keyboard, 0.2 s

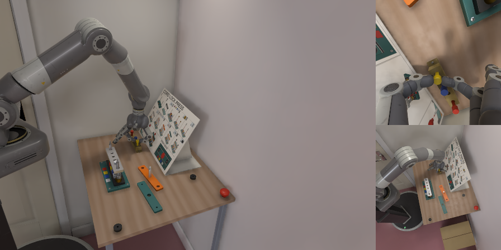R -215 715 1135, -5 100 0, -100 -5 4, 13, tips 0 -21 157, 30 112 167, 0 15 159, -30 114 166. Base. Camera 1543, 4 46 89, 100 -9 0

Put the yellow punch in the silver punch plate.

> r10 s1 x13 thumb 0 2 0 index 0 -3 1 ring 0 -5 3
